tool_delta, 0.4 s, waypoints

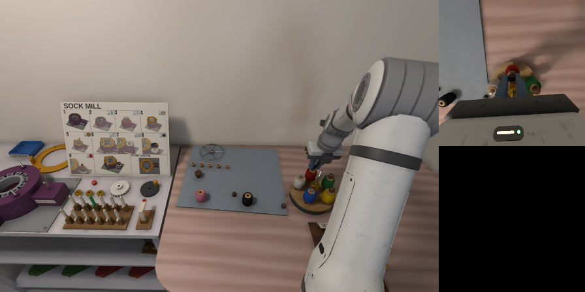R 363 593 571, 1 98 18, 100 0 -3, 16. Base. Camera 721, 0 65 76, 100 0 0

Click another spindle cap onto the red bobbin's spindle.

R497499521500500500493
